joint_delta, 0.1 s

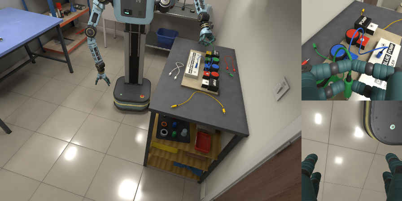R joints 19 30 -103 46 -136 18 149, 203 -291 449, 0 0 -100, 0 100 0, 112, tips 19 -66 131, 19 66 131, -19 66 131, -19 -66 131. L joints 51 140 -84 125 110 -7 83, 323 590 1028, 74 23 -64, 29 -96 0, 0, tips 19 4 107, 19 -6 107, -19 -17 108, -19 6 107. Torso joints 715. Base. Camera 1515 149 1612, -70 4 -72, -4 99 9

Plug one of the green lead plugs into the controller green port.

Rt500500500i500500500m500500500r500500500 L370486489537545741489500t500490491i500516485m500519485r500483485 B500500500
